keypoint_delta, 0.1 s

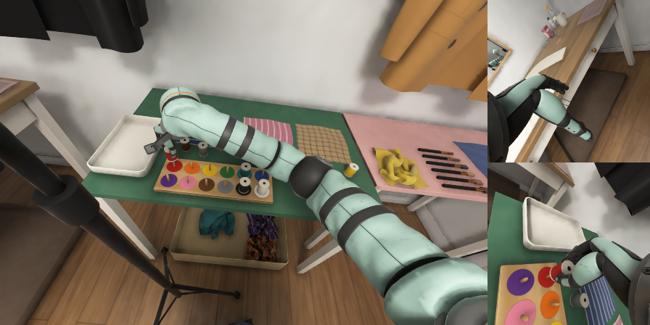R -164 401 371, 0 100 0, -66 0 75, 22, tips 13 20 104, 18 53 106, 4 55 105. L -590 319 -1, 0 100 0, 90 0 -44, 81, tips 13 10 103, 18 -89 104, 3 -89 105. Base. Head -20 32. Camera 486, 8 75 65, 99 -11 0

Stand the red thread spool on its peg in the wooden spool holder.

R500501500490500512510500489t501512497i499491497m500496499 B500500500 E500501
